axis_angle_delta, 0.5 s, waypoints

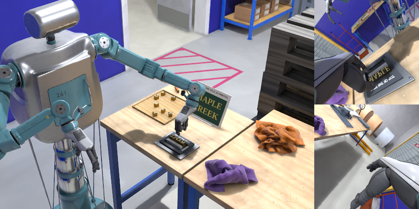R 449 -165 279, 0 0 -100, 100 0 0, 96, tips 15 -12 123, 21 106 124, 4 106 125. L 412 422 86, 0 1 -100, -11 99 1, 20, tips 15 -22 124, 15 -72 126, 6 -43 74. Base. Camera 1453 -781 1274, -60 59 -54, 71 71 -1

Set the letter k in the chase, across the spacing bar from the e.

right position: 0.0 0.0 0.0; rotation: -0.89 -0.44 -0.13 0.1
left position: -9.2 6.4 1.0; rotation: -0.02 0.01 1.00 17.0; gripper: 2.1; thumb: 0.0 0.0 0.0; index: 0.0 0.0 0.0; middle: 0.0 0.0 0.0
base: -0.1 0.0 0.0
